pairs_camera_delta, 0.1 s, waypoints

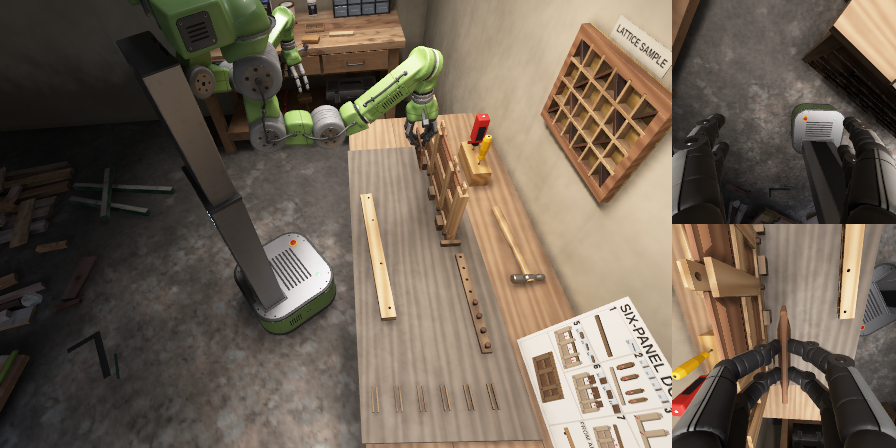R 272 -275 1087, 15 58 80, -99 10 12, 2, tips 18 -8 146, 18 10 146, -18 9 147, -18 -9 147. L -182 -626 1481, 7 62 78, 58 61 -54, 126, tips 18 74 147, 18 -74 147, -18 -74 147, -18 74 147. Base. Camera 989, -8 -62 -78

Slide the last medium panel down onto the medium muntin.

R: position x=+21 y=-57 z=+4 rotation rx=-1.1 ry=-2.1 rz=+1.1 grip=-2 thumb thumb_x=+0 thumb_y=+11 thumb_z=-4 index index_x=+0 index_y=-15 index_z=-7 middle middle_x=+0 middle_y=-17 middle_z=-8 ring ring_x=+0 ring_y=+16 ring_z=-7 | L: position x=-1 y=+0 z=+0 rotation rx=+0.0 ry=+0.1 rz=+0.0 | base forward=+0 left=+0 turn_left=+0.0
